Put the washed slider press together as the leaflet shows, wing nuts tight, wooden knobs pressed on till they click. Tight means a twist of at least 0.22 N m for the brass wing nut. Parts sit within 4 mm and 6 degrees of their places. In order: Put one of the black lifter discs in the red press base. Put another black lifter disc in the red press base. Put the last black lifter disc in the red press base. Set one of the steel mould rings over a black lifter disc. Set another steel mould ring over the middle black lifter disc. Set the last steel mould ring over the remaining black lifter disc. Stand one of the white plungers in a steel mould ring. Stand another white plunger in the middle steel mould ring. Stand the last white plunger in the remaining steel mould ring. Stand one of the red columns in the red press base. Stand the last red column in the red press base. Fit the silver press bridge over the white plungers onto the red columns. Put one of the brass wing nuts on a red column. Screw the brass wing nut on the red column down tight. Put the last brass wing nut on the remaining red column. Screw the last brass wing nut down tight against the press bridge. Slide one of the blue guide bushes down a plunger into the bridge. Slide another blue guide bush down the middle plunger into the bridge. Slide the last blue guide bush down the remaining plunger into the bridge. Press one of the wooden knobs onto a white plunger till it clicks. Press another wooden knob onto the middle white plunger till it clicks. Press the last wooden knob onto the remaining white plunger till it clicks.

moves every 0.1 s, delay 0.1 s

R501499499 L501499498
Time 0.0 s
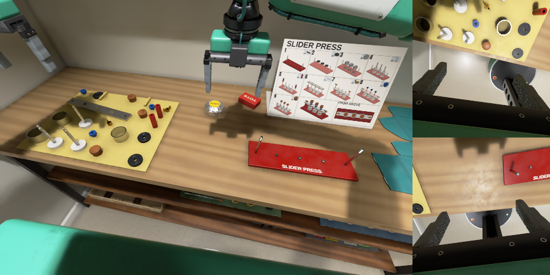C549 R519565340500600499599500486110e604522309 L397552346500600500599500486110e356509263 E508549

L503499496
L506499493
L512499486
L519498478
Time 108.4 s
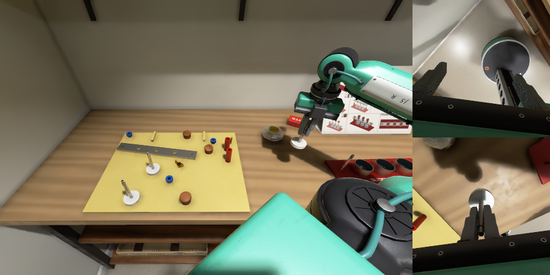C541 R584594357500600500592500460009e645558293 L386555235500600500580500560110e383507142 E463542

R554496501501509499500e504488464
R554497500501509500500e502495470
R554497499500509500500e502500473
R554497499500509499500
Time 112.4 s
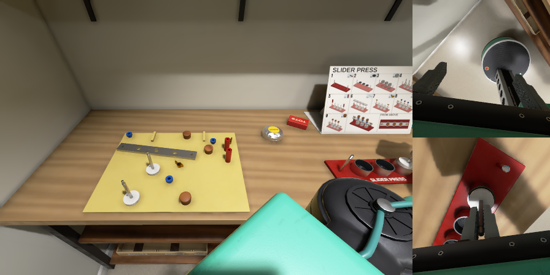C541 R682612348500600500564500424009e647558262 L386555235500600500580500560110e383507142 E463542

hold
hold
hold
R499502500
R499505500
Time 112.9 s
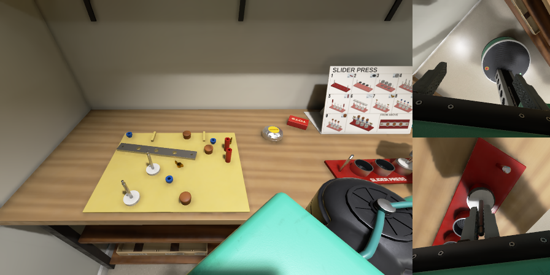C541 R682613348500600500564500424009e647559262 L386555235500600500580500560110e383507142 E463542

R499507499
R499507499
R500505499e500505500
R500502499e500504500
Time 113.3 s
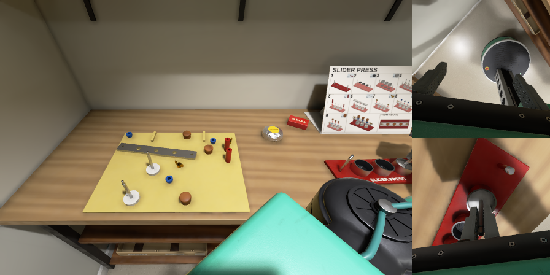C541 R681617348500600500564500424009e647560262 L386555235500600500580500560110e383507142 E463542

R500500499e500504499
R499499499500500500510e500502500
Re500500500
hold
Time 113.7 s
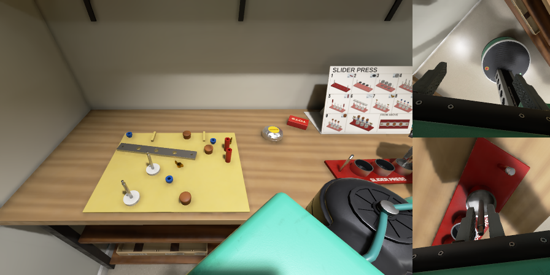C541 R681617348500600500564500424019e647561262 L386555235500600500580500560110e383507142 E463542

hold
R500498500
R500493499
R499485499
R499472499
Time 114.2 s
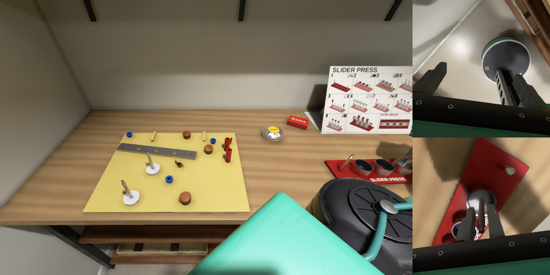C541 R681615348500600500564500424019e647561263 L386555235500600500580500560110e383507142 E463542

R497461499
R492459499e499486499
R486464499500499500503e499490498
R473475499500498500500
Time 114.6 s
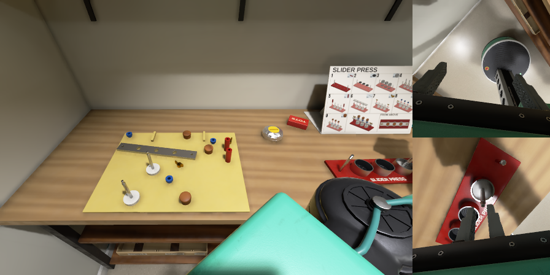C541 R679599348500600500565500424019e647554262 L386555235500600500580500560110e383507142 E463542

R459487500500497500510
R450493499500496500500
R447496499500495501504e499501491
R446497499500494501500e500505496
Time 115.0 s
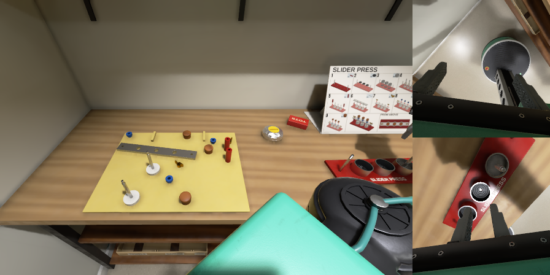C541 R661594348501600500568499427034e647552259 L386555235500600500580500560110e383507142 E463542

R445497499500494501500
R445497500500493501500
R445497500500493501500
R445497499500493501500e501501508
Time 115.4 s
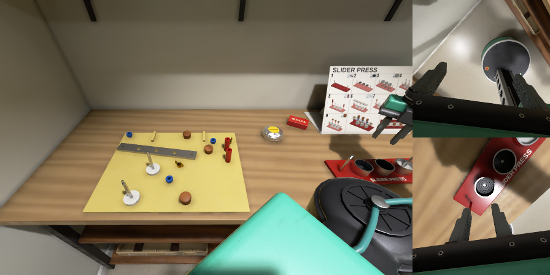C541 R637593348501600500575500434034e647552258 L386555235500600500580500560110e383507142 E463542

R446497499500492501500e501502514
R445497500500492501500e502501516
R445497500500492501500e502500520
R445497500500491501500e501500526
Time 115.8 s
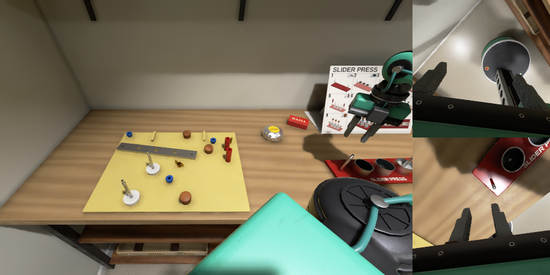C541 R614591348500600500582500443034e647552263 L386555235500600500580500560110e383507142 E463542

R445497499500491501500e500501531
R446497499500491500500
R446497499500491501500
R445497499500491501500
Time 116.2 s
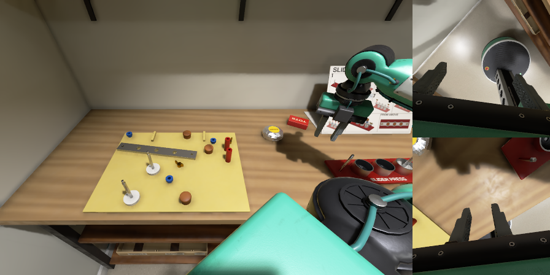C541 R590590348501600500589499455034e647551276 L386555235500600500580500560110e383507142 E463542

R445497500500491501500
R446497500500491501500e488507555
R446498499500491501500
R446498499500491501500
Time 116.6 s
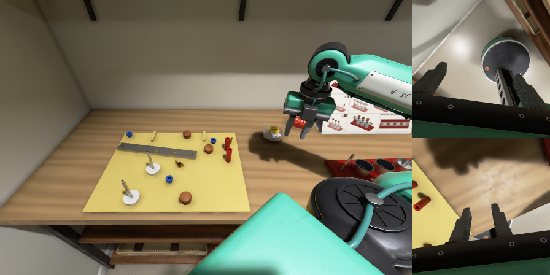C541 R566589349500600500595500468034e644552297 L386555235500600500580500560110e383507142 E463542

R446498499499491501500
R446499498500491501500
R447500498500491500500
R447500498500491500500
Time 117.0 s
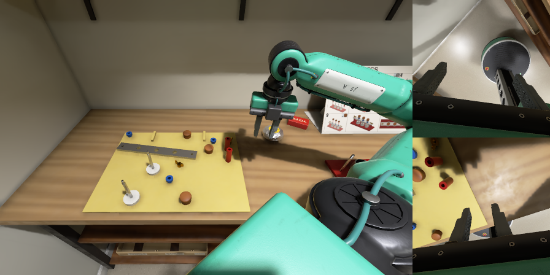C541 R543589349500600500598500481034e632557325 L386555235500600500580500560110e383507142 E463542

R446501499500492501500
R446502499500492501500e447512548
R447503498500492500500
R447503499500492500500
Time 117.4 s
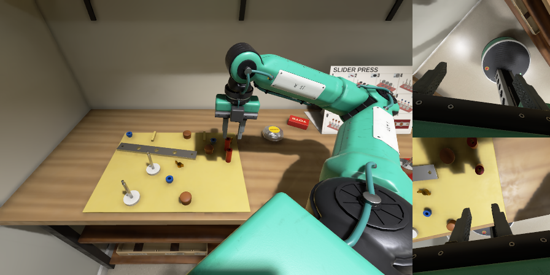C541 R519590349500600500600500494034e609564349 L386555234500600500580500560110e383507141 E463542

R447504499500492501500e445502530
R447505499501492501500e451490524
R448505498501493501500e450489520
R448506498500494501500e451488517
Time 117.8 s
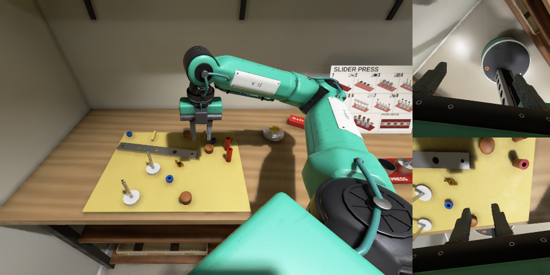C541 R495592349500600500600500506034e585564363 L387554234500600500580500560110e384507141 E463542

R448508499500494500500e450492514
R448508500500494501500e448497510
R449509500500494501500
R453509500501495501500
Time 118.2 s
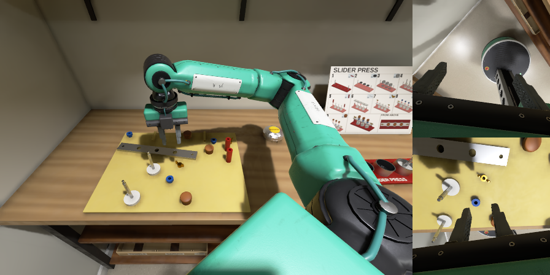C541 R472596349501600499599499515034e562561369 L387555234500600500580500560110e384507141 E463542

R458510500501496501500
R467511500500497501500
R477512500
R488509500
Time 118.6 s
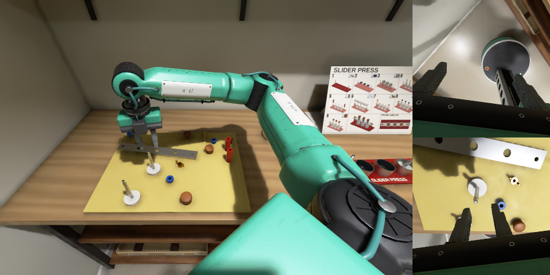C541 R455601349501600500598499520034e544563370 L387555234500600500580500560110e384507141 E463542

R496505501
R499502500
hold
R501499500500499500500
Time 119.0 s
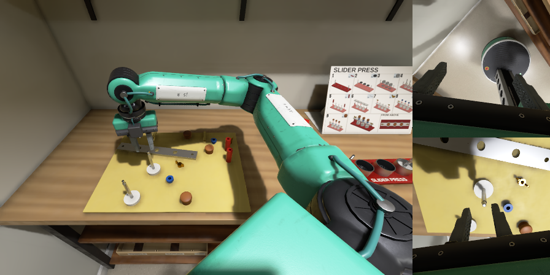C541 R452603349500600500598500520034e541565369 L387555234500600500580500560110e384507141 E463542

hold
hold
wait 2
R503500500
R504500500
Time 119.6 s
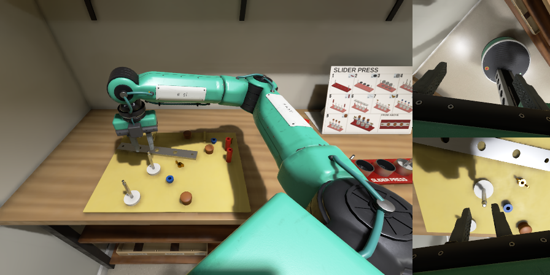C541 R452603349500600500598500521034e541565369 L387555234500600500580500560110e384507141 E463542

hold
hold
hold
R502505500
R504512501
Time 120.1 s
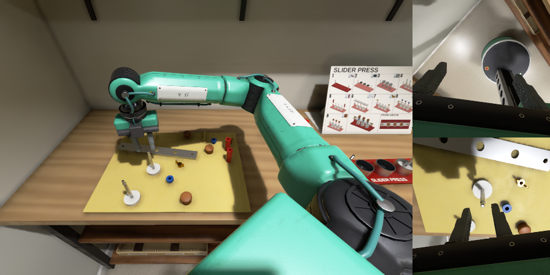C541 R453604349500600500598500521034e541565370 L387555234500600500580500560110e384507141 E463542

R504522501
R502530501
R501529500
R501523499
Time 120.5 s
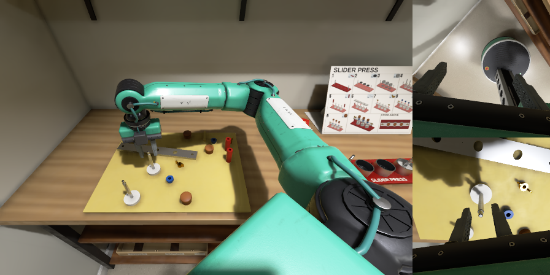C541 R454613349500600500598500521034e543569369 L387555234500600500580500560110e384507141 E463542

R501514499
R501507500
hold
hold
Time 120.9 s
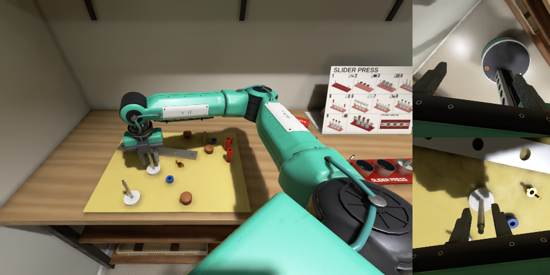C541 R454620349500600500598500521034e543573369 L387555234500600500580500560110e384507141 E463542

R501499499500500500466
R501500499
hold
hold
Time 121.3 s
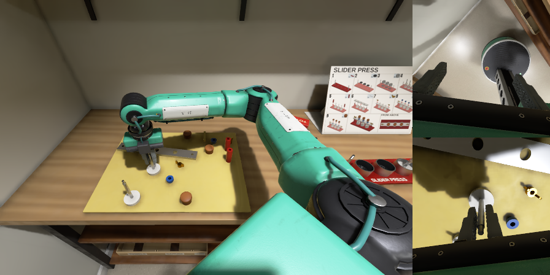C541 R454621349500600500598500521009e543573369 L387555234500600500580500560110e384507141 E463542

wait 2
R502494500
R505486500
R514478501500501501500
R526473502500502501500
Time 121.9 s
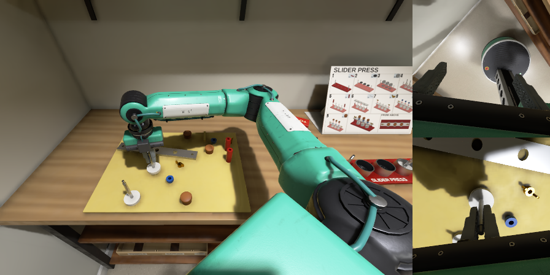C541 R454618349500600500598500521009e544572369 L387555234500600500580500560110e384507141 E463542

R539475504500503500500
R548480505500504499500
R552485505500505500500e551490495
R554488504500505500500e553491491 Le498501502
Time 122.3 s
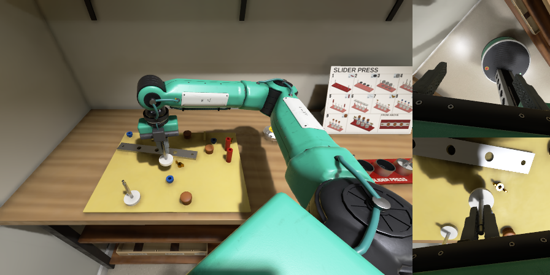C541 R470608351500600500599500517009e559568369 L387555234500600500580500560110e384507141 E463542

R554488504500505499500e554494488
R553488503500506499500e552492484
R554490503500506499500e553495481
R554489503499506500500
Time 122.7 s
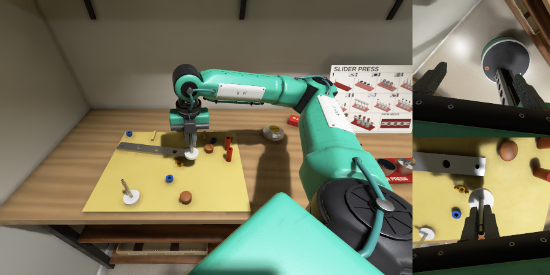C541 R493603353500600500600500509009e583564364 L387555234500600500580500560110e383507141 E463542

R554490502499507500500
R553489502500507500500
R553492502500507499500
R554492502500508499500e547493461
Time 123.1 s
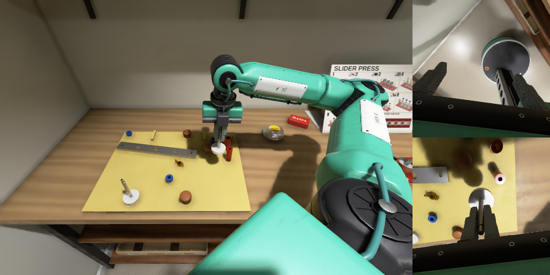C541 R516597354499600500600501499009e606561351 L386553234500600500580500560110e383507141 E463542

R554493501500508499500
R554494500500508500500
R554494500500508500500
R554494500500508499500
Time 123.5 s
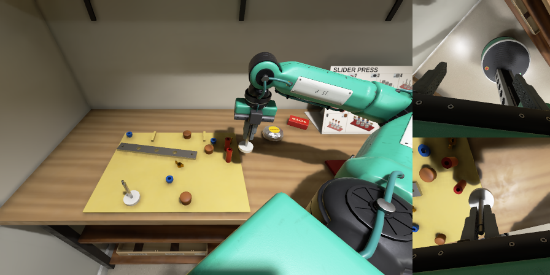C541 R539596354499600500599501487009e627560331 L386555234500600500580500561110e383507142 E463542

R553496500500508499500
R553496499500508499500e525500450
R554496498500508499500e522502449
R554497498501508500500
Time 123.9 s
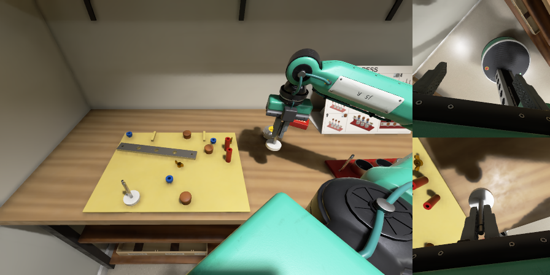C541 R563594355500600500597500475009e640559309 L386555235500600500580500560110e383507142 E463542

R554497498500508500500e514491449
R553497497500507499500e510485452
R553496497500507499500e506481455
R554496497500507500500e503485459
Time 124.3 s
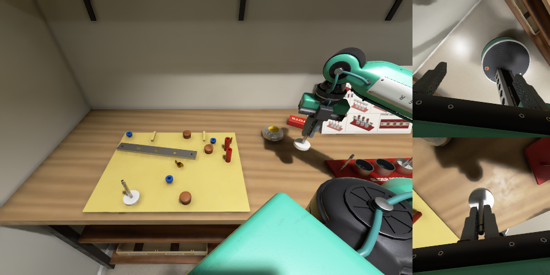C541 R586593354500600500593500464009e646556286 L386555235500600500580500560110e382507142 E463542

R554496496500508500500
R554496496501508499500
R554497496501507499500
R553498495500506499500e499500479
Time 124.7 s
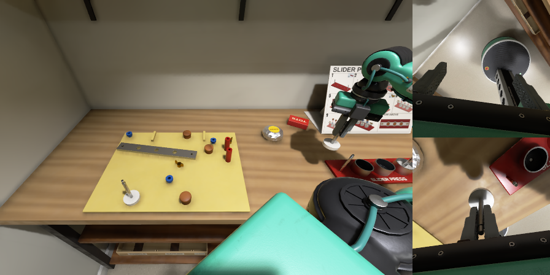C541 R610592353499600500588500453009e647552270 L386555235500600500580500560110e383507142 E463542

R553499495500506499500e499502482
R553502495500506499500e499502484
R551508494500505500500e499503487
R548515494500504500500e499503490
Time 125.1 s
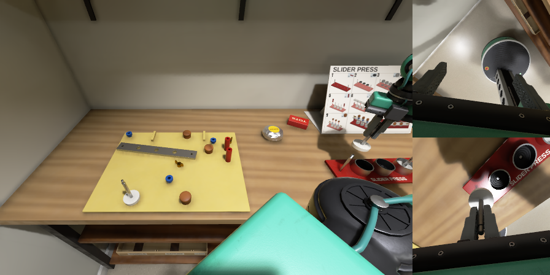C541 R633592351500600500583500445009e647552261 L386555235500600500580500560110e383507142 E463542

R544519495500504499500e500506493
R539519496500504499500
R533517496
R526516496500502499500
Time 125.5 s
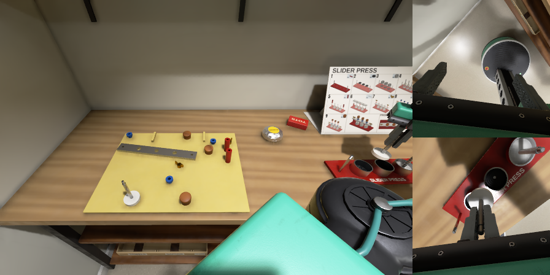C541 R653601349499600500580500440009e647555257 L386556235500600500580500561110e382507142 E463542

R517513497
R510511499
R506507499
R503503499
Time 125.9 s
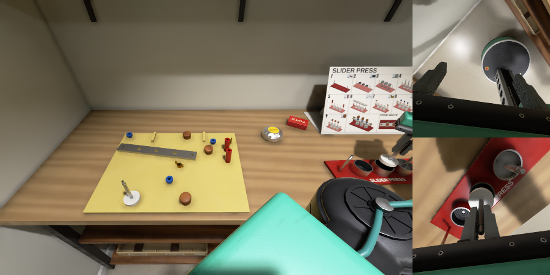C541 R662608347500600500579500438009e647557257 L386556235500600500580500560110e382508142 E463542

hold
hold
hold
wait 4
R498499499
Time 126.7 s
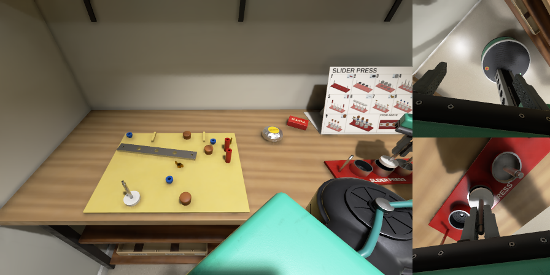C541 R663609347500600500579500438009e647557257 L386556235500600500580500560110e382507142 E463542

hold
hold
hold
R499502499
R499505499e500507499
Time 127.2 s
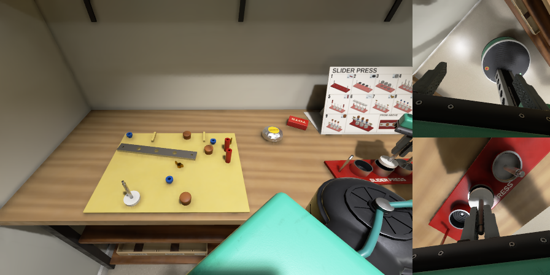C541 R662609347500600500579500438009e647557257 L386556235500600500580500560110e382507142 E463542

R499505499e500507499
R499503499e500502500
R500503500
R500503500
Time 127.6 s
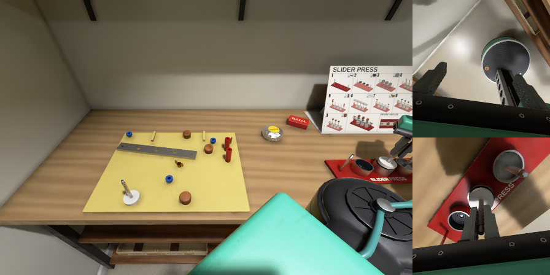C541 R662610347500600500579500438009e647558257 L386555235500600500580500560110e382507142 E463542

R499504499
R499504499
R500502499
hold
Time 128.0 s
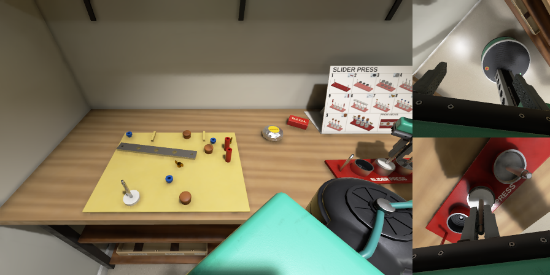C541 R662612347500600499579500438009e647558257 L386555235500600500580500560110e382507142 E463542

hold
R499502499
R499505499
R500507500
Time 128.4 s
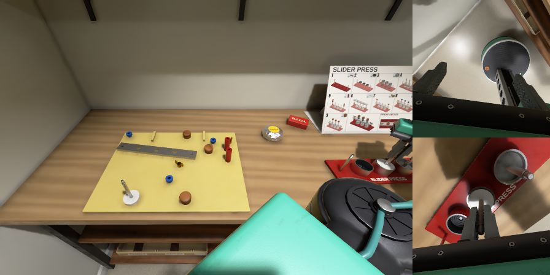C541 R662613347500600500579500438009e647558257 L386555235500600500580500560110e382507142 E463542

R500507499
R500505499
R500503499
hold
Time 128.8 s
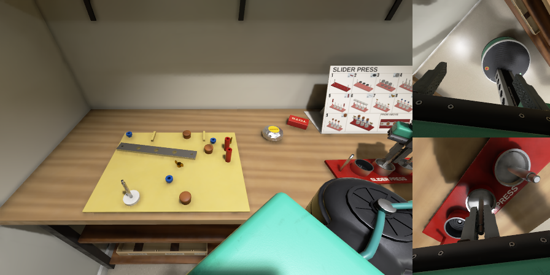C541 R662616347500600500579500438009e647559257 L386555235500600500580500560110e382507142 E463542

R499499499501500500510
hold
hold
hold
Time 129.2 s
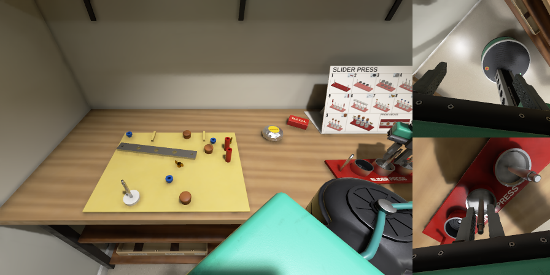C541 R662617347500600500579500438019e647559256 L386555235500600500580500560110e382507142 E463542

R500498500
R500493500
R500485499e500499500
R499472499
R497461499
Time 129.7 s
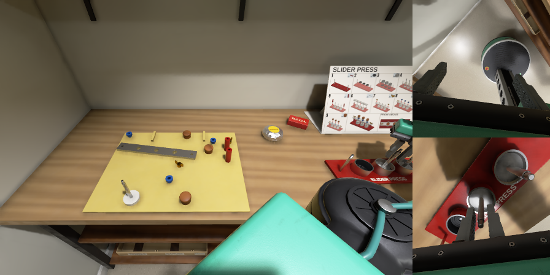C541 R662612347500600500579500438019e647559256 L386555235500600500580500560110e382507142 E463542

R492459499
R484465499500499500503e499489500
R470477499499498500500e500497501
R457488499499497500510e500499499
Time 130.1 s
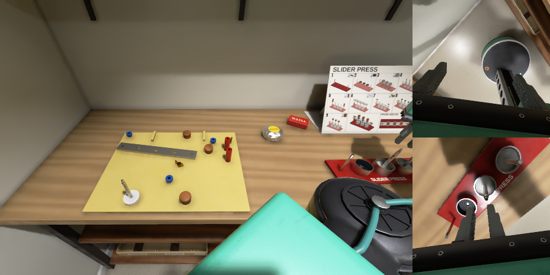C541 R657596347500600500579500439022e646553256 L386554235500600500580500560110e383507142 E463542

R449494498500496501500
R446496497500496501504
R445497497500495500500
R445498498500494501500e501500509
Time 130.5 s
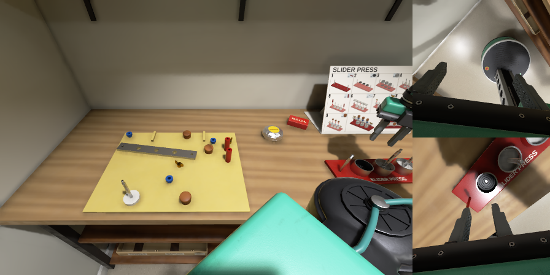C541 R635594347500600500583500444034e646552256 L386555235500600500580500560110e382507142 E463542

R445497497500494501500e502504512
R445497497500494501500
R445497497500494501500
R445498496500494501500
